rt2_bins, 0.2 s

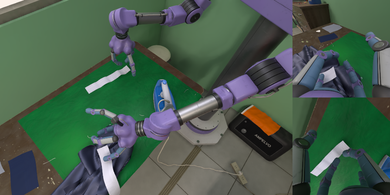R 618 -345 87, 1 0 -100, -13 99 0, 195, tips 0 -110 179, 20 0 179, 0 109 179, -19 0 179. L 900 32 134, 80 -43 -43, -6 -76 64, 195, tips 0 110 179, 23 0 179, 0 -110 179, -22 0 179. Camera 871 309 810, -30 -44 -85, -88 48 6

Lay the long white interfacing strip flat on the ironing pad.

0 128 128 128 128 128 128 0 128 128 128 128 128 128 128 128 128 128 128 128 129 129 120 127 127 130 0 128 128 128 128 128 128 128 128 128 128 128 128
